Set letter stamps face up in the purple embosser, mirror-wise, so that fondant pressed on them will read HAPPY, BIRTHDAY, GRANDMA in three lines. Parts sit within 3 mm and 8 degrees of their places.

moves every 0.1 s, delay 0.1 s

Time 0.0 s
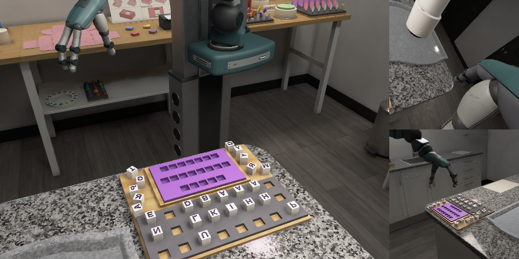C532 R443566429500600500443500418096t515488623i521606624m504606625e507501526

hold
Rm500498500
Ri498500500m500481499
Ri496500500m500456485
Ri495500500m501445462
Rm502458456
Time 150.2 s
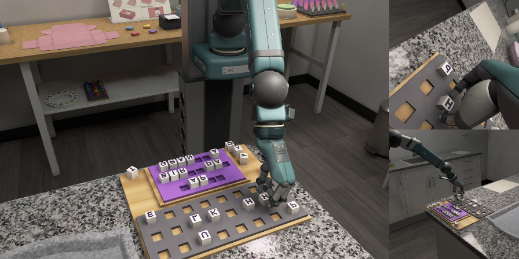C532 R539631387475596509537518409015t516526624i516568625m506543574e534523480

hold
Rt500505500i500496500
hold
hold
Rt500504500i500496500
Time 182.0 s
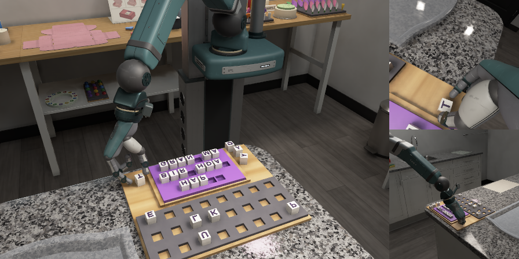C532 R464631406544588485413538468017t515524624i515570626m506543572e499522489

Rm500501502
hold
R500499500i500499500m500501501
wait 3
R500495500t500501500i500497499
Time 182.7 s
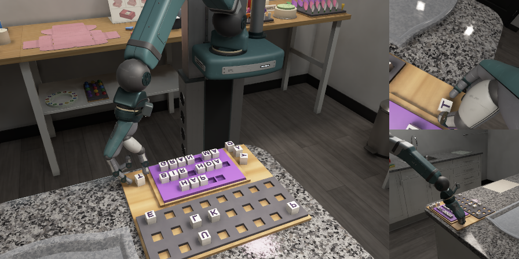C532 R464631406544588485413538468017t515524624i516569626m506544574e499522489

R500490501t500503500i500495499m500500498
R500484501t500501500i500498500m499500500
R500481500500499500500t500502500i500497500m500500499
R500486499500494503500t500499500i500502500m500500501
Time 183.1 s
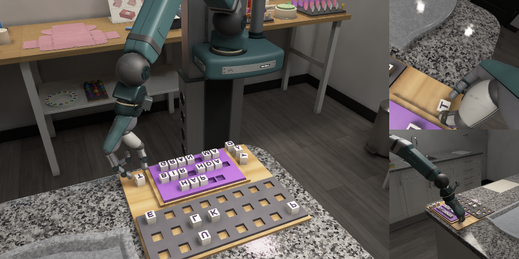C532 R464627406544588485413538468014t515526624i516566625m506543573e500520490

R501494498500487506500t500500501m500500501
R502499498500480509500
R503499498500476512500
R503499498500472514500
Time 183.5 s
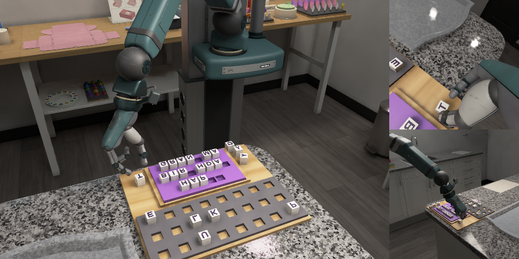C532 R465624406538592493418530450015t515526625i516568625m506543574e501518491

R504500498500470516500
R505501498501469517500
R505500498501469517500
R505500499501470518500
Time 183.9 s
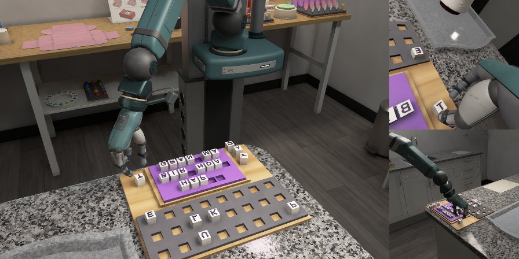C532 R465624406516598506442514420015t515526625i516568625m506543574e503517492

R505500499501470519500
R506501500501470519500
R506502500501471520500
R506503500502471521500
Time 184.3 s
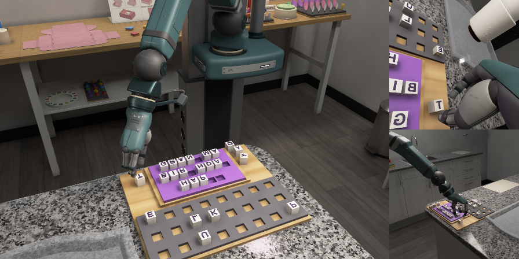C532 R466625405486599508477505403015t515526625i516568625m506543574e505516492

R506502500502472521500
R505502501502474521500
R505503502502476520500
R504503502501481517500
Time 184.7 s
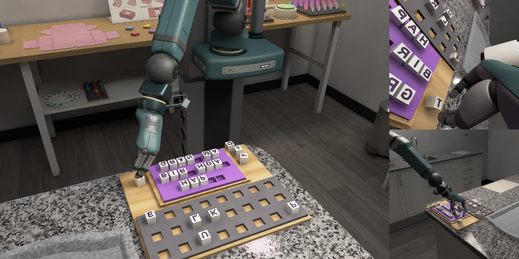C532 R467625405457590499514506401015t515526625i516568625m506543574e507514493

R503504501501486513500
R501508500501492507500
R500514500
R500515500
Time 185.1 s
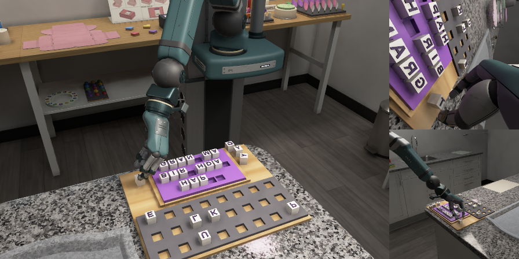C532 R467627405444582491530511405015t515526625i516568625m506543574e508514492

R500511500t500507499i500497500
R500506500
R500502500
Rt500504500i500497500
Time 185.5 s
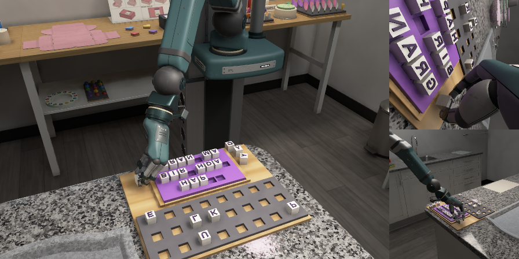C532 R467632405444583492530511405008t515531624i516566625m506543574e507517490

Rt500503500
Rt500499500i500501500
Rt500502499i500498499m500500499
Rm500500497
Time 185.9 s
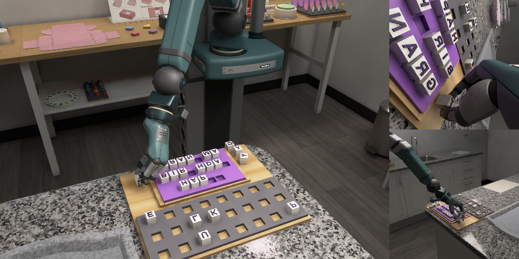C532 R467632405444583492530511405007t515532624i516565625m506543574e507517490

R500499500t500503499i500496499
R500494500m500500497
R500488500m500500497
R500480500i500498500
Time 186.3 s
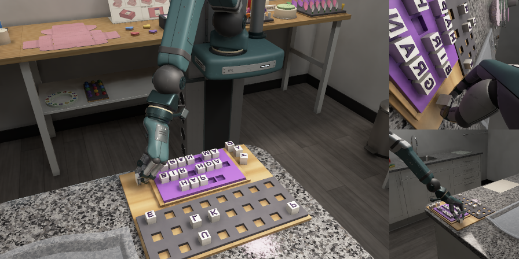C532 R467630405444583491530511405006t515533624i516564625m506544571e507517490

R502477501
R509481502499501498500m500500499
R520488504498502496500
R533492506496504493500
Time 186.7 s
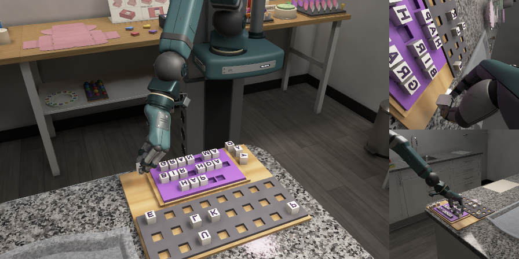C532 R470622406446583491529509405006t515533624i516564625m506544569e510512495

R543494509495505490500
R547498511495505489500
R546502510495505489500
R539506508496504491500
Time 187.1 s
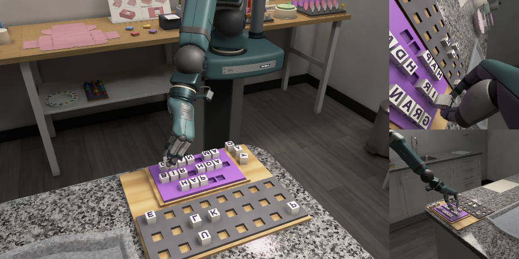C532 R487621409456589488524499403006t515533624i516564625m506544568e516507499

R530506505498502493500
R517504503499501496500
hold
hold
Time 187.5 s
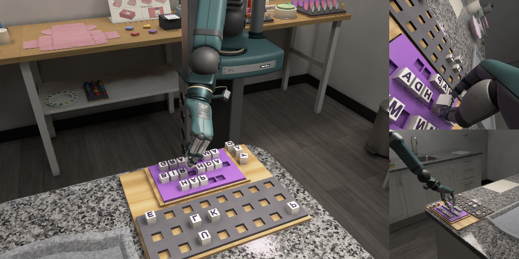C532 R497623411464592486521494402006t515533624i516564625m506544568e519506500

hold
R501509502495499502500
R502516504491498504500
R502515504492498503500
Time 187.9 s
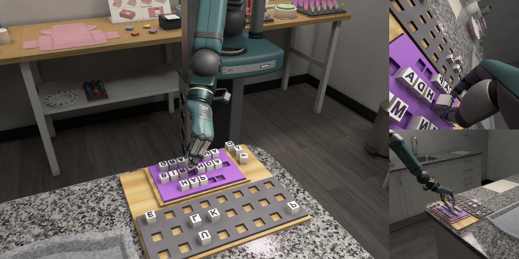C532 R497625412462591482522490403006t515533624i516564625m506544568e519506499

R501509502
R499505502
R498503501501500500500
R499503498507499499500
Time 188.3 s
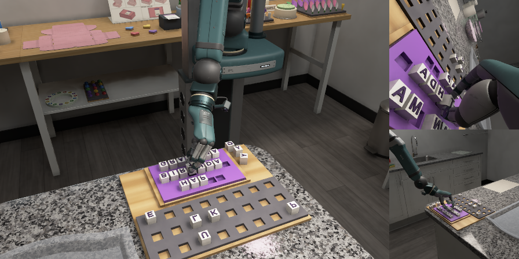C532 R497628413460589477523486404006t515533624i516565625m506544568e519509496

R500504496513498498500i500497499
R501504496515498498500i500496499
R502503498512498498500t499501500
R502502499
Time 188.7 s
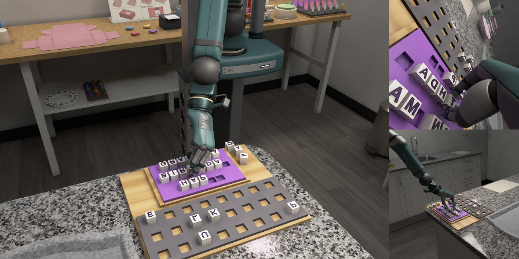C532 R498630412463592491525501403006t515533624i515565625m506544568e519509495

R502500500502500499500
hold
hold
Ri501498500
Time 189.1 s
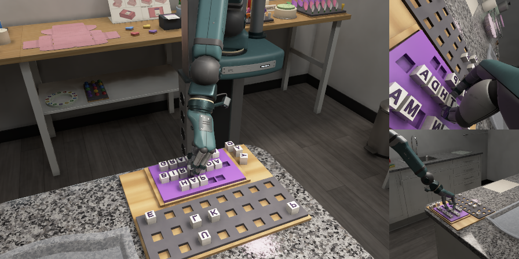C532 R498630412464593495525504403006t514533624i515564625m506544568e519510495

Rt500501500i500499500
Rt500499500i500501500
Rt500496500i500503500
hold
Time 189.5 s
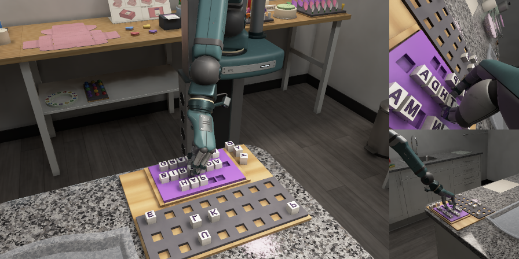C532 R498630412464593495525504403007t514532624i515565625m506544568e519509495

Rt500496500
Rt501497500i499500500m500500502
Rt501497500m500499503
Rm500500505
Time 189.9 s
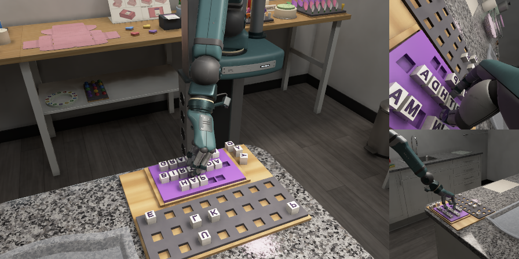C532 R498630412464593495525504403013t515528624i515568625m506543569e519509495

Rm500500503
Rm500500502
R500499500m500501502
R500497500
R500491500
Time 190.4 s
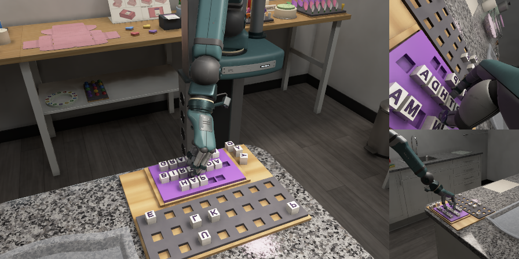C532 R498630412464593495525504403014t515526624i515568625m506543573e519509495

R501486499
R509487495501499499500
R519491489502498498500
R529493483503497497500
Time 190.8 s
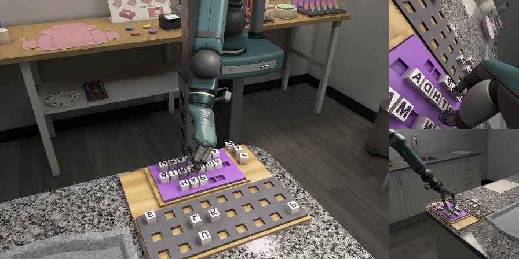C532 R500625411464593495525504403014t515526624i515567625m506544574e520508497

R536493479503496496500
R542493476504496496500
R547495474504496495500
R549497473505497495500
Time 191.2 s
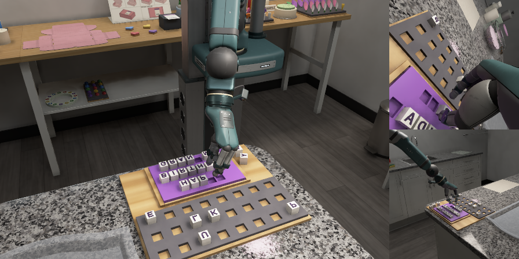C532 R513623403469595498530508405014t515526624i515567625m506544574e525509495

R549499472505497495500
R549501473505497496500
R548503473504498496500
R546505475504498497500
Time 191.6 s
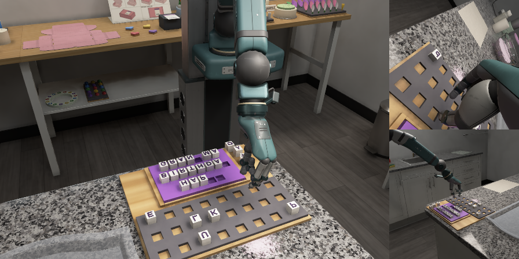C532 R532622392475597504535513407014t515526624i515567625m506544574e531515487

R543506477504499497500
R536506481503499498500
R527505485503499498500
R515503492
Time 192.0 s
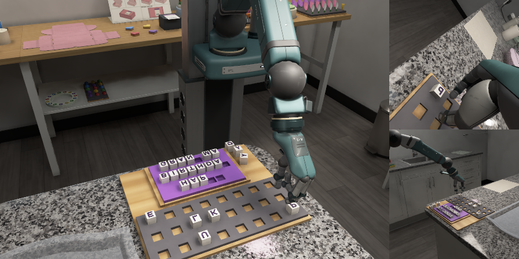C532 R549625383478597509537517409014t515526624i515567625m506544574e538524480

R506501497
hold
hold
R501507500
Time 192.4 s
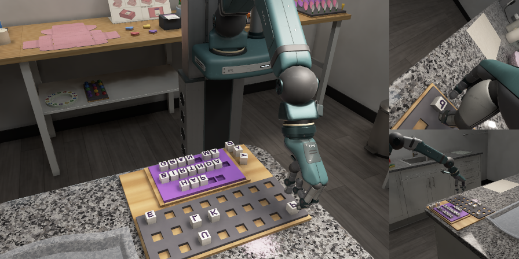C532 R553625381479597510538518409014t515526624i515567625m506544574e540527478

R501514499500501500500
R500516500
R499513500
hold
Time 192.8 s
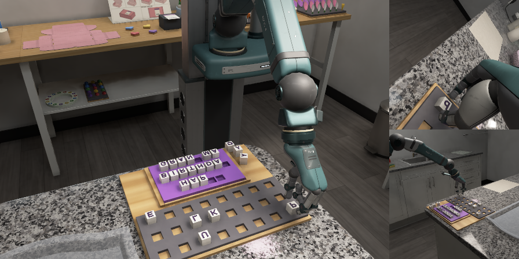C532 R553630381479597511537518409014t515526624i515567625m506544574e540529476

R500502500
hold
Rt500504500i501495500
hold
Ri501495500
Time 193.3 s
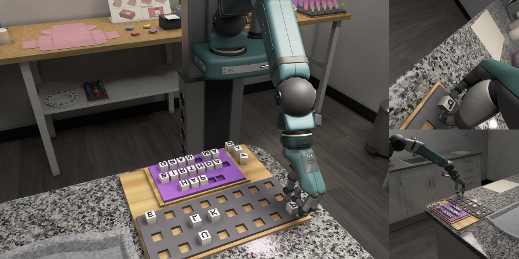C532 R553631381479597511537518409013t515527624i515567625m506544574e540530476

Rt500504500i500495500
Ri500495500
Rt500501500i500498499
R500500500500500500500t500502499i500496498m500500498
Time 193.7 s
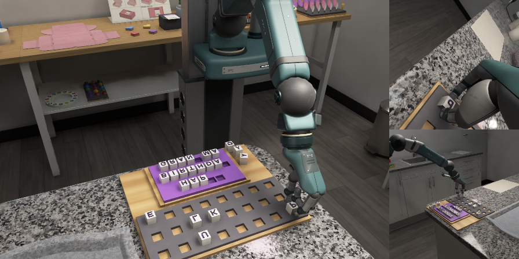C532 R553631381479597510537518409008t515530624i515562626m506544574e540530476

Rt500505499i501495499m500500497
R500497500
R500491500i501495499m500500497
R500484500
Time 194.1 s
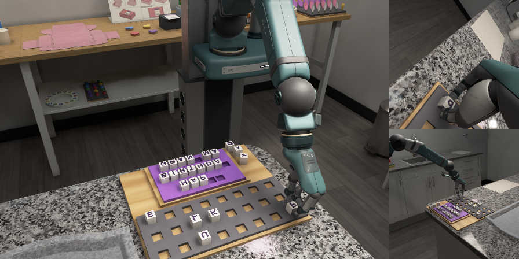C532 R553631381479597510537518409007t515530624i516562626m506544572e540530476

R500477500m500500497
R494478504499500500500
R485484510496499501500
R472490518494498503500
